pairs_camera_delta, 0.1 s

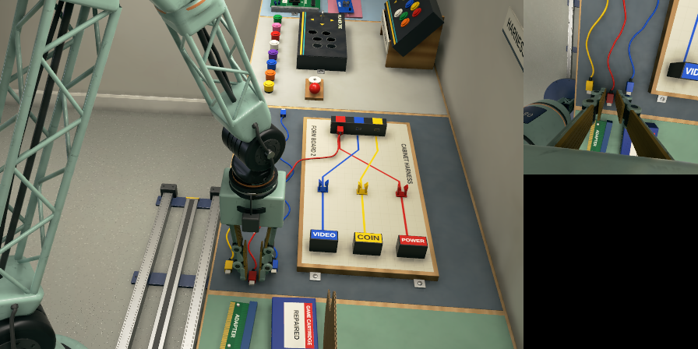R -18 197 1238, -1 76 65, 100 6 -5, 26. Base. Camera 978, 1 -76 -65

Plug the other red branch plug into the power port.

position x=+0 y=+0 z=+0 rotation rx=+0.0 ry=+0.0 rz=+0.0 grip=-26 | base forward=+0 left=+0 turn_left=+0.0
